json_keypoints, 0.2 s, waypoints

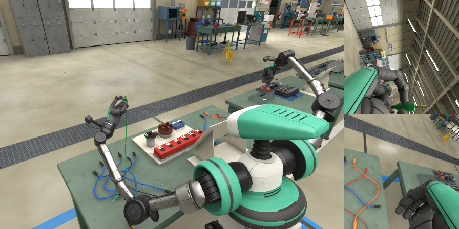R 519 -495 461, 1 0 -100, 92 -39 1, 27, tips 15 26 124, 21 68 126, 4 68 125, -12 69 122, -28 71 109. L 554 374 475, 0 -85 53, -100 0 0, 0, tips 16 -34 107, 26 -53 108, 6 -45 62, -10 -43 56, -22 -42 51. Base. Camera -367 608 917, 78 -40 -48, -44 -90 4
{"right": {"points": [518.3, -495.7, 581.0, 497.7, -486.3, 460.8, 541.2, -504.5, 461.2], "thumb": [15.1, 25.7, 123.9], "index": [20.9, 67.9, 125.5], "middle": [4.1, 67.9, 125.4], "ring": [-12.4, 69.3, 121.7], "little": [-27.5, 70.9, 109.0]}, "left": {"points": [554.2, 475.4, 410.7, 544.3, 373.9, 474.7, 564.3, 373.9, 474.6], "thumb": [15.9, -34.2, 107.1], "index": [26.3, -53.3, 108.2], "middle": [6.4, -45.2, 62.5], "ring": [-10.5, -43.0, 55.8], "little": [-22.1, -41.5, 50.5]}, "base": [0.0, 0.0, 0.000]}

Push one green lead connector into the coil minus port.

{"right": {"points": [517.8, -495.5, 582.0, 497.3, -486.1, 461.7, 541.3, -504.7, 462.2], "thumb": [15.2, 25.7, 123.9], "index": [20.9, 68.1, 125.5], "middle": [4.1, 68.2, 125.4], "ring": [-12.4, 70.0, 121.7], "little": [-27.4, 70.8, 108.9]}, "left": {"points": [528.4, 505.4, 477.9, 517.6, 416.6, 558.6, 537.6, 416.4, 558.5], "thumb": [19.7, -47.2, 99.2], "index": [20.7, -44.6, 101.9], "middle": [6.4, -45.2, 62.4], "ring": [-10.2, -42.4, 56.1], "little": [-21.6, -41.5, 50.9]}}
